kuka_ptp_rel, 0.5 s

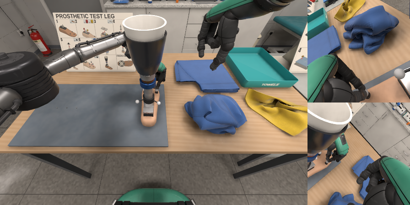R joints 123 61 -83 130 -93 83 -125, 419 -130 1106, -1 0 -100, 97 26 -1, 24, tips 15 20 124, 15 74 125, 6 44 74, -10 40 66, -22 39 59. L joints 91 15 -89 52 123 -73 -57, 561 -13 882, -22 0 -98, 1 100 -1, 0, tips 14 -40 125, 17 -51 126, 6 -44 71, -10 -40 64, -21 -40 57. Torso joints 223. Base. Head 0 42. Camera 148 0 1267, 63 0 -77, 0 -100 0

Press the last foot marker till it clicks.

R: PTP_REL {A1 -0.04, A2 0.09, A3 0.00, A4 -0.10, A5 0.02, A6 -0.06, A7 -0.17}
R: GRIP(24.7)
L: PTP_REL {A1 6.60, A2 21.66, A3 -1.57, A4 26.65, A5 -5.70, A6 9.44, A7 19.82}
L: GRIP(39.4)
L: SET_thumb({thumb_x -0.2, thumb_y 32.5, thumb_z -0.1})
L: SET_index({index_x -2.0, index_y -33.6, index_z -0.6})
L: SET_middle({middle_x 0.0, middle_y 0.1, middle_z 1.7})
L: SET_ring({ring_x 0.1, ring_y -0.2, ring_z 2.2})
L: SET_little({little_x -0.5, little_y 1.1, little_z 1.7})
